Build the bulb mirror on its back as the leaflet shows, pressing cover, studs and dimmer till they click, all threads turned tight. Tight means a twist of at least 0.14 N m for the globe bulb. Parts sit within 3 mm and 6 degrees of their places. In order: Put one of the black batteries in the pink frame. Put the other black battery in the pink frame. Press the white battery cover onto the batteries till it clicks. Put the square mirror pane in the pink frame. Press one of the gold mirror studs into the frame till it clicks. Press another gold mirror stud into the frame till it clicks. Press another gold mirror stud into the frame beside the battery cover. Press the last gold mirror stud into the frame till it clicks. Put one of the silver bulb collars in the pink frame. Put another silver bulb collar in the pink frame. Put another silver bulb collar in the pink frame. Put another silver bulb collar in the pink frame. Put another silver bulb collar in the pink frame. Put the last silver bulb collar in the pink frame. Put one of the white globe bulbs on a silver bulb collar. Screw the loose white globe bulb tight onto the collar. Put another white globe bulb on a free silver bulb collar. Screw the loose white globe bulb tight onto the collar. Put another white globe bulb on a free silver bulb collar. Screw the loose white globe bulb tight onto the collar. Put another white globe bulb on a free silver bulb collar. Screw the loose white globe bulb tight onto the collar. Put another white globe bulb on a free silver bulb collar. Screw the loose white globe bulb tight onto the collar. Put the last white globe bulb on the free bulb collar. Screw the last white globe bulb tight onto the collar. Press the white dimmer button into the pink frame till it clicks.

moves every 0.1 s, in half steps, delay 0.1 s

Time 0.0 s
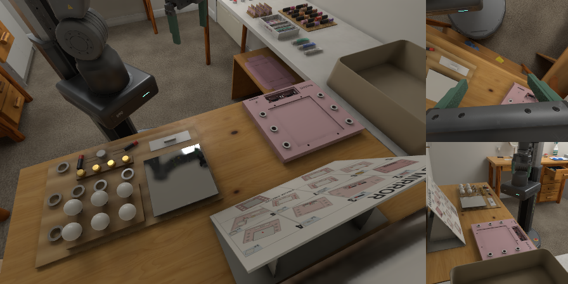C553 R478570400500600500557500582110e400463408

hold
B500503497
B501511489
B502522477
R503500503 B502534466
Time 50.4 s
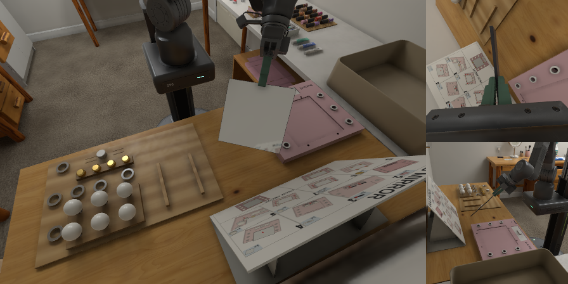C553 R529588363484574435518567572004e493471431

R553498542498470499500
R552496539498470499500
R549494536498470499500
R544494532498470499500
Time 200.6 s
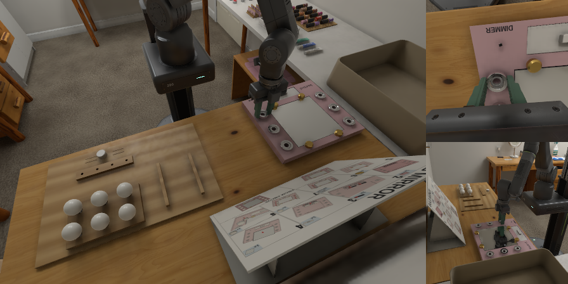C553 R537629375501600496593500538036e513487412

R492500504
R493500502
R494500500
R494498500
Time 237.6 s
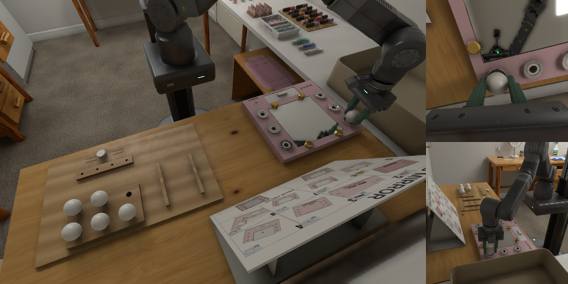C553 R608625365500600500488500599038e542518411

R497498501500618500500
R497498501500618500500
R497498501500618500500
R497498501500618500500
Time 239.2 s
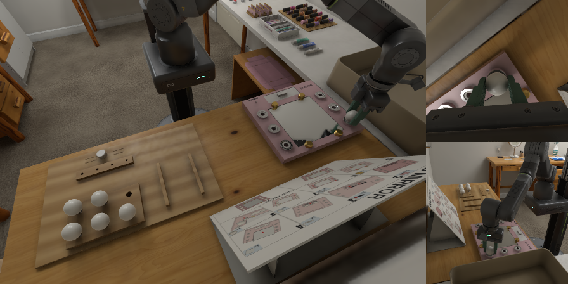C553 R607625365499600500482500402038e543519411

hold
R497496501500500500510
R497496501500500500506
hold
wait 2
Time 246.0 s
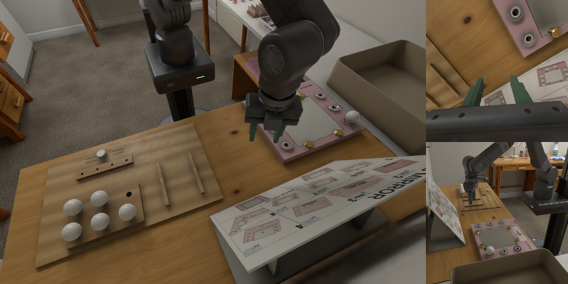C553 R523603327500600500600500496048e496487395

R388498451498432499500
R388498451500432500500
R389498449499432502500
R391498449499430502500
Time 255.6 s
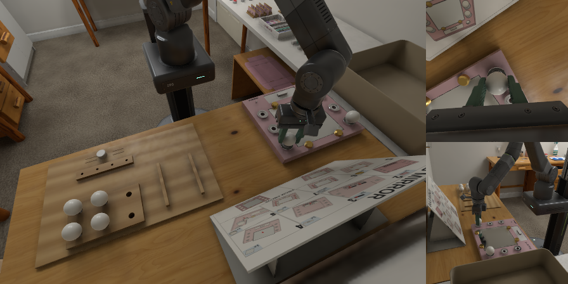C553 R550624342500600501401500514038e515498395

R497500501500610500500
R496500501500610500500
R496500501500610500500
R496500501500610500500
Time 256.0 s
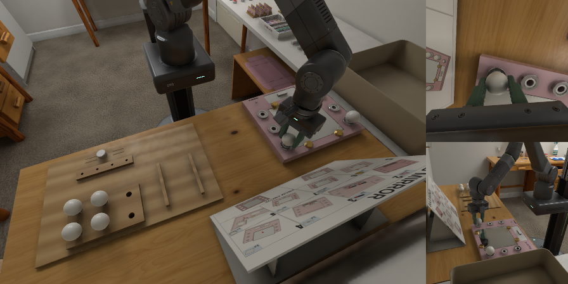C553 R551624342500600500444500583038e515498396

R496500501500608500500
R495500502500608500500
R495500502500610500500
R495500502500610500500
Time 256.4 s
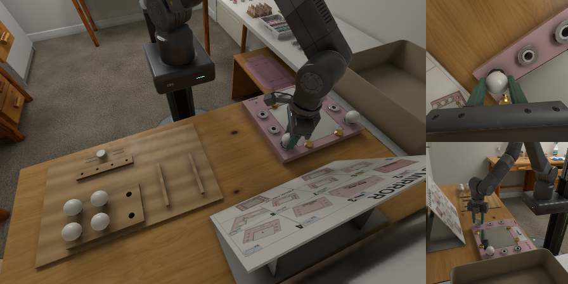C553 R551624342500600500523500597038e515498395

R495500502500610500500
R494500504500610500500
R494500504500610500500
R496500505500608500500
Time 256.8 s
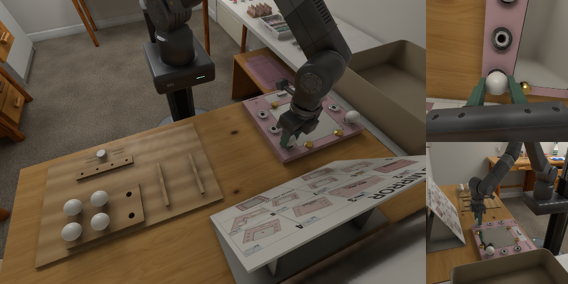C553 R550624341501600500588500547038e515498395

R496500505500608500500
R496500505502610501500
R496500505502610501500
R498500506500610500500
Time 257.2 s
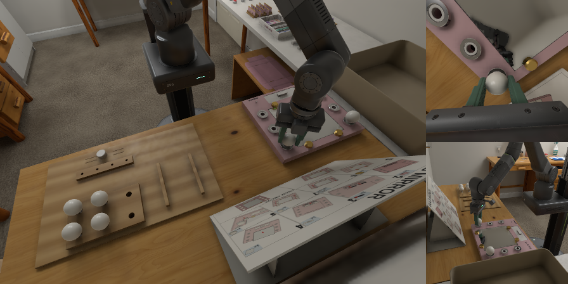C553 R550624341500600499594500467038e515498395

R499500504500610500500
R499500504501608498500
R499500504501608498500
R499500504500610500500
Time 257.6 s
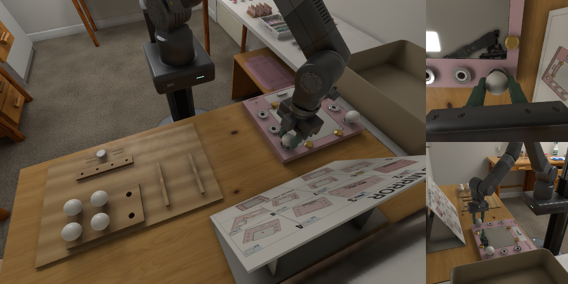C553 R550624342500600499539500408038e515498395

R499500504500610500500
R499500502501602498500
R499500502501562498500
R499500502500522500500
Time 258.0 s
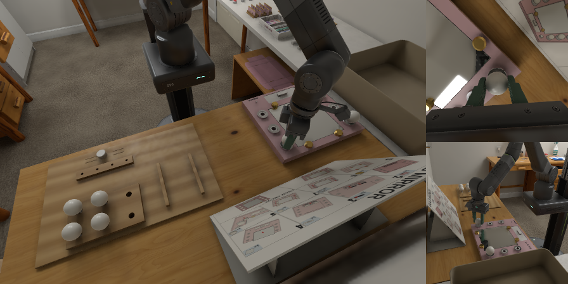C553 R550624342500600500459500409038e515498395

hold
hold
R499500502500498500510
R499500502500500500506
hold
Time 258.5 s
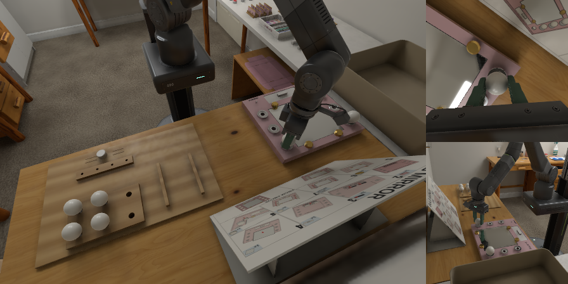C553 R550624342499600500451500413038e515498395

hold
hold
hold
R497498501501490498500
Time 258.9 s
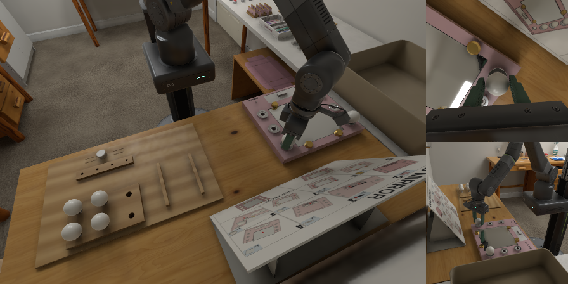C553 R550624342499600500450500413044e515498395

R498498499500450500500
R498498499500406500500
R499498502500386500500
R497498501500382500500
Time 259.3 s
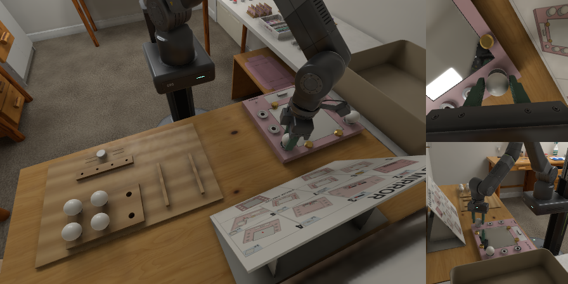C553 R550624342500600500497500400044e515498395

R497498501500382500500
R497498501500382500500
R497498501500382500500
R497498501500382500500
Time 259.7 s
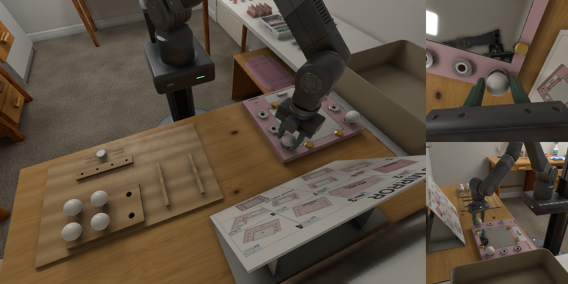C553 R550624342500600500577500436044e515498396

R497498501500382500500
R497498501500382500500
R497498501500384500500
R498498499500384500500
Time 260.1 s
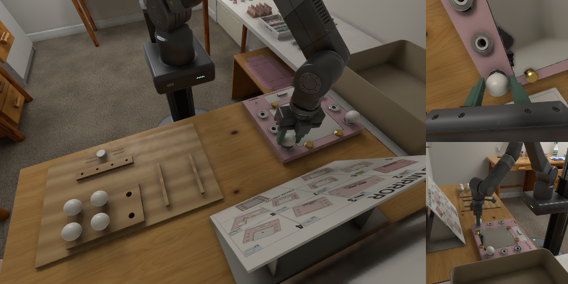C553 R550624342500600500598500520044e515498396

R500500500500382500500
R499500502500382500500
R497498501500382500500
R497498501500382500500
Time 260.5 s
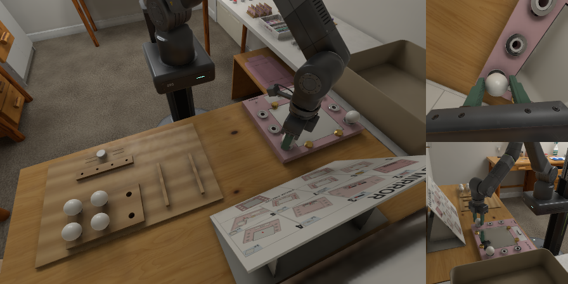C553 R550624342500600500546500589044e515498395

R497498501500382500500
R497498501500382500500
R497498501500382500500
R497498501500382500500
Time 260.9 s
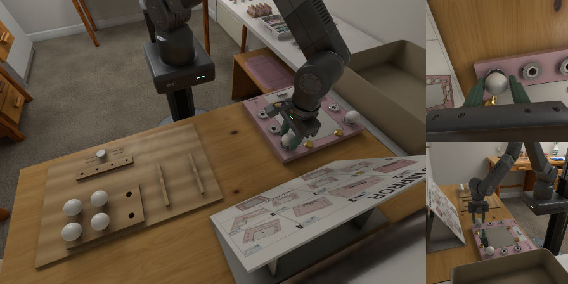C553 R550624342500600501458500591044e515498395

R497498501498382499500
R500498500498382499500
R499498502500384500500
R497498501500384500500
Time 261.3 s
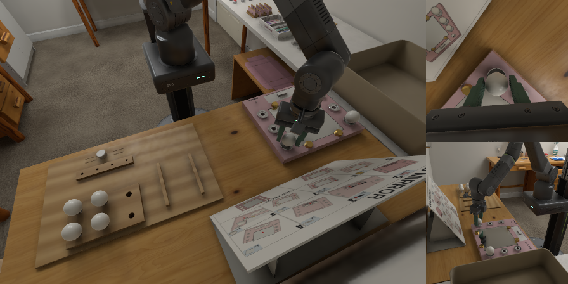C553 R550624342500600500403500524044e515498395

R497498501500382500500
R497498501500390500494
R498500499500432500500
R498498499500476500500
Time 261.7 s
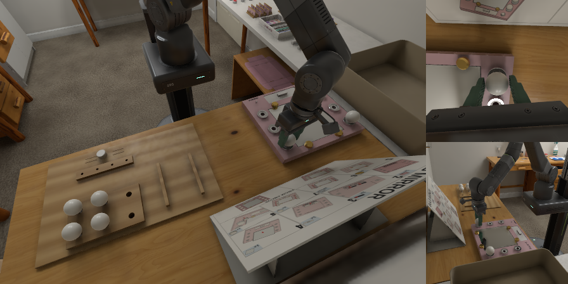C553 R550624342499600500416500445044e515498395

R497498501
hold
R497498501501502498494
hold
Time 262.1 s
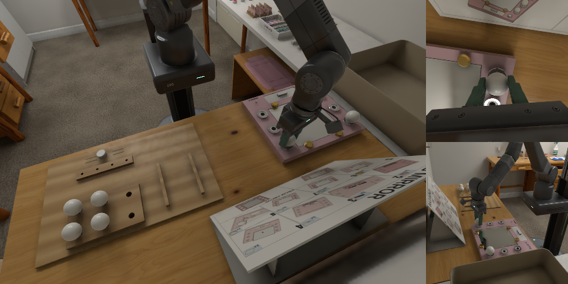C553 R550624342499600500419500441038e515498395

R497498501500500500494
R497498501500508500500
R497498501500550500500
R497500501500594500500
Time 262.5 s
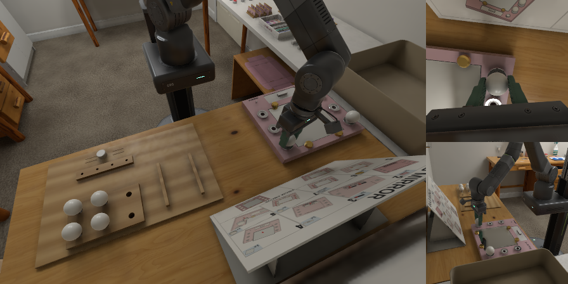C553 R550624342500600500414500448038e515498395

R497500501500614500500
R497500501500618500500
R497500501500618500500
R497500501500618500500
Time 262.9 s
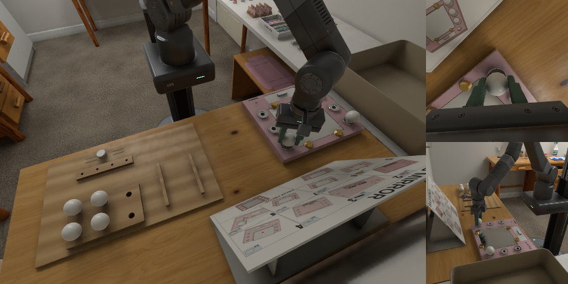C553 R550624342500600500405500531038e515498395

R497500501500618500500
R497500501500618500500
R497500501500618500500
R497500501500616500500
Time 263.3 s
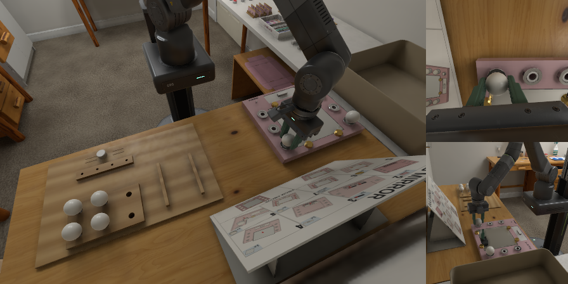C553 R550625342500600500465500594038e515499395

R497500503500616500500
R497500503500618500500
R497500503500618500500
R497500503500618500500
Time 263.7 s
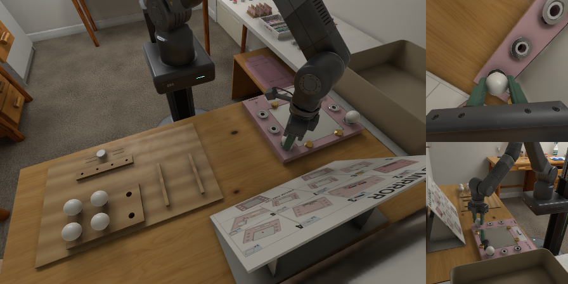C553 R550625342500600500551500586038e515498395

R497498503500618500500
R497498503500618500500
R497498503500618500500
R497498503500618500500
